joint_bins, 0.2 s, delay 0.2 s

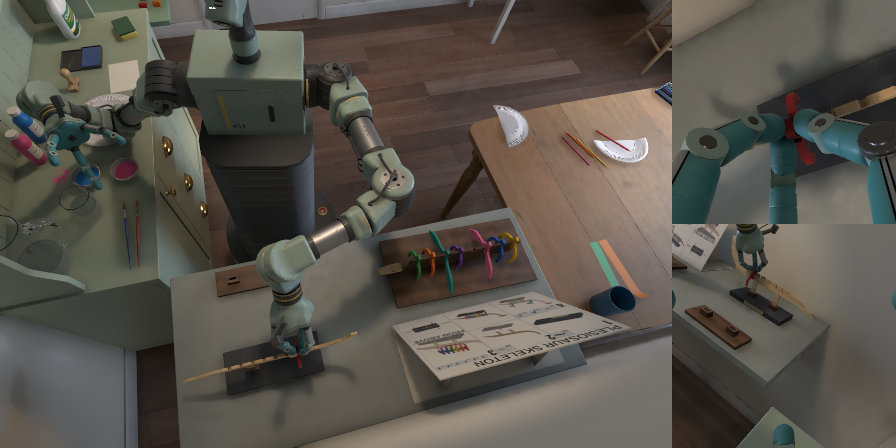R joints -19 40 79 136 -81 91 -128, 266 -362 260, 74 67 -7, 65 -74 -18, 142, tips 0 -82 147, 71 41 147, -71 41 147. L joints 98 22 -96 85 -146 95 -35, 679 121 130, 57 12 -81, 28 -96 5, 6, tips 0 16 146, 7 -4 146, -8 -5 144. Torso joints 375. Base. Camera 796 158 1017, -43 6 -90, 3 100 5

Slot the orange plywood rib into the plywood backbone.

128 128 128 128 128 128 128 255 128 128 128 128 128 128 128 128 128 132 128 129 126 131 130 124 43 128 128 128 131 126 128 125 126 129 128 128 128 128
